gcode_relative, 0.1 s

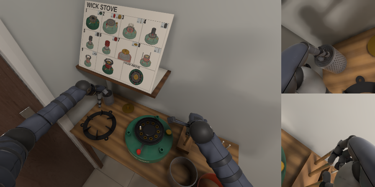R 499 -157 181, 10 -2 -100, 96 -25 10, 9, tips 17 30 107, 18 64 108, 6 43 74, -9 40 66, -21 39 59. L 644 347 132, 0 0 -100, -100 4 0, 94, tips 15 8 124, 24 -102 126, 6 -102 126, -10 -40 66, -22 -39 60. Base. Camera 129 14 770, 68 12 -72, 18 -98 0

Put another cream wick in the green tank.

T1 G91 G1 X6.4 Y-19.2 Z-7.7 A0.2 B-0.2 C-3.8 S8.2
T2 G91 G1 X0.0 Y0.0 Z0.0 A0.0 B0.0 C0.0 S94.0
